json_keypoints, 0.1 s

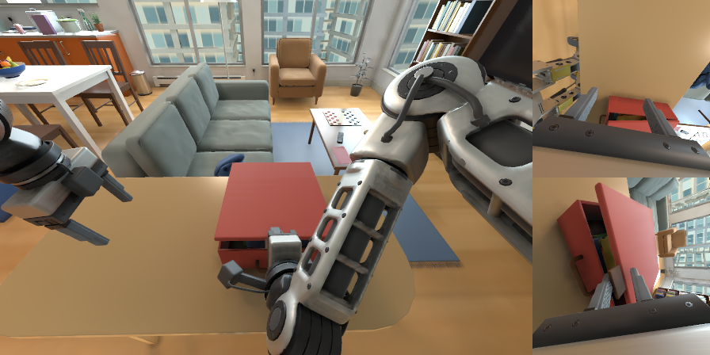R 328 -19 154, 81 9 -58, 59 0 81, 33. L 335 287 232, 9 -17 -98, 100 1 9, 80. Base. Head 0 43. Camera 123 0 530, 73 0 -68, 0 -100 0
{"right": {"points": [230.8, -29.4, 224.0, 312.2, -18.7, 132.7, 343.1, -18.7, 175.5]}, "left": {"points": [324.3, 307.9, 349.3, 385.2, 287.8, 236.1, 285.3, 286.5, 227.1]}, "base": [0.0, 0.0, 0.000], "head": [0.001, 0.751]}

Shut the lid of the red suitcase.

{"right": {"points": [229.1, -29.4, 208.1, 311.4, -18.7, 117.5, 341.8, -18.7, 160.4]}, "left": {"points": [324.6, 307.8, 349.2, 385.4, 287.7, 236.0, 285.6, 286.5, 227.0]}}
